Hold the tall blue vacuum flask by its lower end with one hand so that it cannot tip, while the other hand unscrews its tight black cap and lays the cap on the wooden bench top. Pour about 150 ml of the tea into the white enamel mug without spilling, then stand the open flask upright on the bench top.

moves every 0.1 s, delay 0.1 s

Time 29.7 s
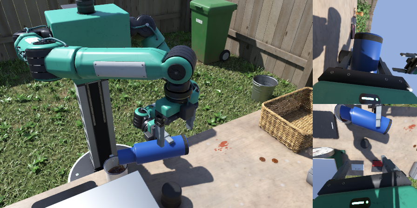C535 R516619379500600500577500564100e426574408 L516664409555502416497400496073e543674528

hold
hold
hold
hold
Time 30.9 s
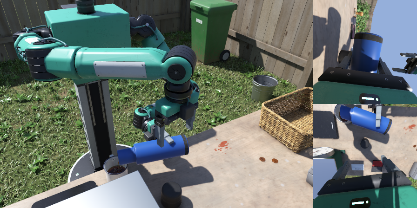C535 R516619379500600500577500564100e426574408 L516664409555502416497400496073e543674528

hold
hold
hold
hold
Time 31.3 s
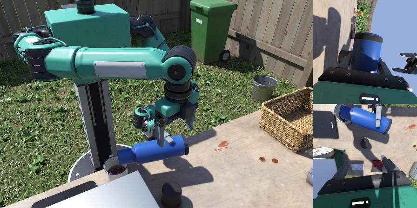C535 R516619379500600500577500564100e426574408 L516664409555502416497400496073e543674528

hold
hold
L499499501
L499502501499500503500
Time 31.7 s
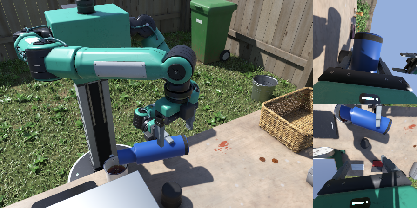C535 R516619379500600500577500564100e426574408 L516664410555502416498400496073e543674528

L499506501499500506500
L500512501498500510500
L500517501496500513500
L499519501496500516500
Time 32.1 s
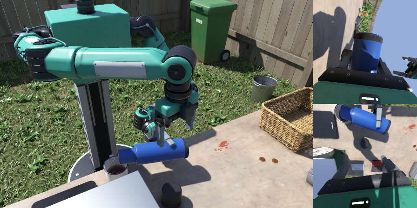C535 R516619379500600500577500564100e426574408 L516670410554506416511401499073e541676531

L498517501496500518500
L496510500496500518500e495504503
L493502500495500518500
L492496499495500518500
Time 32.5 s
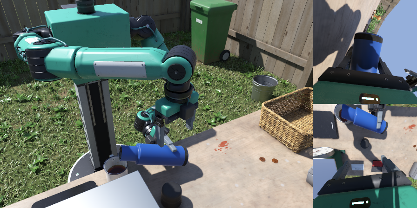C535 R516619379500600500577500564100e426574408 L515675409551515415537407506073e539678533

L492495499496500518500
L495494498496500518500
L498496497496500518500
L502498497496500518500
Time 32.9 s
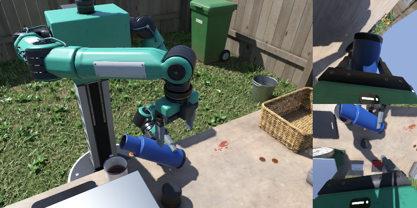C535 R515619379500600500577500564100e426574408 L513674408546523414560421510073e536680534

L503498497495500519500e501499503
L503497497495500519500
L503498497495500518500
L504498497496500518500
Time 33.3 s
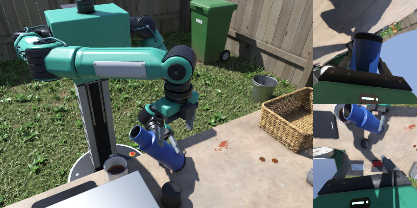C535 R516619379500600500577500564100e426574408 L515673406538529412580442515073e535680536

L504498498496500518500
L503497498495500518500
L503498497495500518500
L503497497496500518500
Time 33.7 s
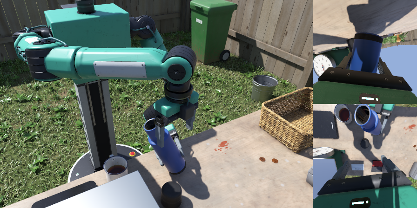C535 R516619379500600500577500564100e426574408 L518673405528533410594470518073e535681538

L503498497496500518500
L503498497496500517500
L502500498496500515500
L501503499497500511500
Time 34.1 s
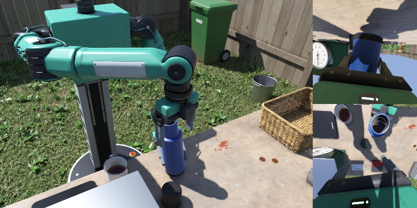C535 R516619379500600500577500564100e426574408 L519674403519534408598495519073e534682540

L500507499498500507500e500501502
L499509500
L499510501
L498507501
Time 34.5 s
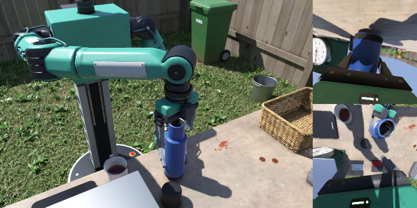C535 R516619379500600500577500564100e426574408 L520678403518534408598500519073e533683541

L498504501
hold
hold
hold
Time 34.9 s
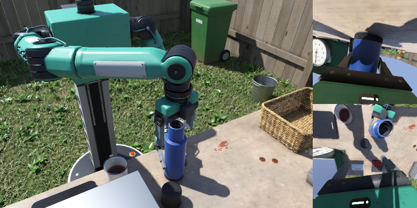C535 R515619379500600500577500564100e426574408 L519679403518533408598500519073e532683542

hold
hold
hold
L499498501500500500500
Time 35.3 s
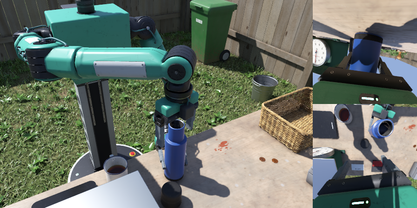C535 R516619379500600500577500564100e427574408 L519679403518534408598500519073e533683542

hold
hold
hold
hold
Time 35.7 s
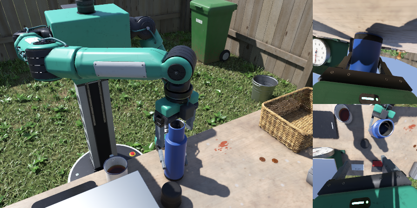C535 R516619379500600500577500564100e426574408 L519679403518534408598500519073e533683542

L498499500500500499537
hold
L499499501500500500500
hold
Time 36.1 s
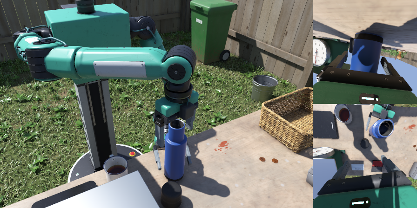C535 R515619379500600500577500564100e426574408 L519679403518533408598500519110e532683542

L499499502
L497498506
L496495514
L495490523
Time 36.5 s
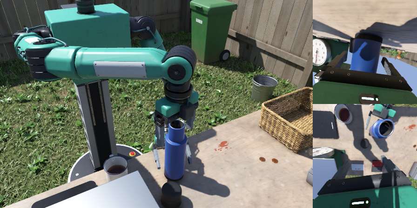C535 R516619379500600500577500564100e427574408 L519678406518534408598500519110e533683544

L494485531
L492481537
L491481538
L491482535e508493524
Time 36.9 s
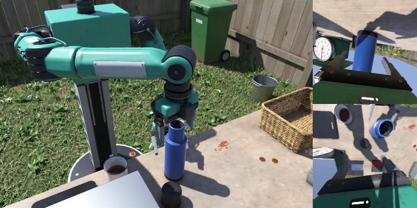C535 R515619379500600500577500564100e426574408 L516670422518534408598500519110e534682556

L494486528e508493518
L496491518e505496512
L497494510e501498505
Le500499501
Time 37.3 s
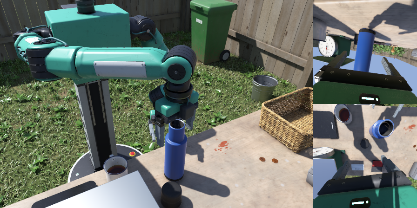C535 R516619379500600500577500564100e427574408 L514667429518534408598500519110e536680562

hold
hold
hold
hold
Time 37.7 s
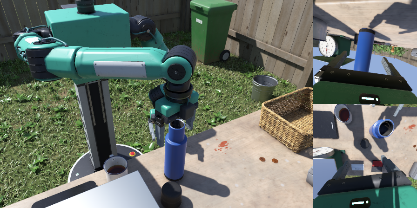C535 R516619379500600500577500564100e427574408 L514667429518534408598500519110e536680562

hold
hold
hold
hold
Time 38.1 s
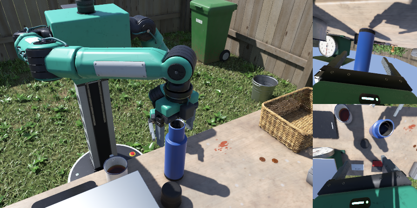C535 R516619379500600500577500564100e427574408 L514667429518534408598500519110e536680562

hold
hold
hold
hold
